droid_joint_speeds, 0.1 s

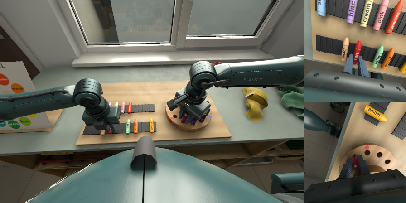R joints 95 46 -103 125 -92 80 -49, 356 -149 71, 0 1 -100, 79 61 1, 23. L joints 72 48 -84 128 74 -91 80, 341 155 42, 3 0 -100, 1 -100 0, 14. Torso joints 281. Base. Head -3 49. Camera 108 -4 466, 66 -3 -75, -5 -100 0

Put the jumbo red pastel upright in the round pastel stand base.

[0.16, 0.00, 0.15, -0.05, 0.35, 0.20, 0.04, 0.73, 0.16, -0.15, 0.10, 0.31, -0.33, -0.09, 0.31, 0.92, 0.000, 0.000, 0.000, 0.00, 0.00, 0.00]
